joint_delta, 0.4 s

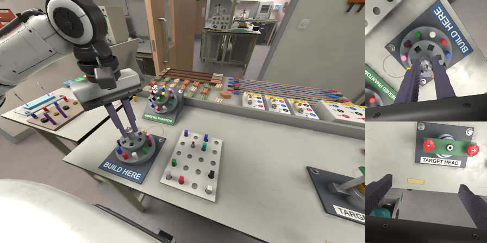R joints 132 67 -94 111 -60 116 -129, 338 -324 203, 0 0 -100, 0 -100 0, 128. L joints 97 67 -68 127 110 -110 -54, 325 277 107, 0 0 -100, -89 46 0, 22. Torso joints 307. Base. Head 21 43. Camera 147 30 381, 68 27 -68, 36 -93 0

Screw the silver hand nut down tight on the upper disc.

L500500500500500500505513 B500500500
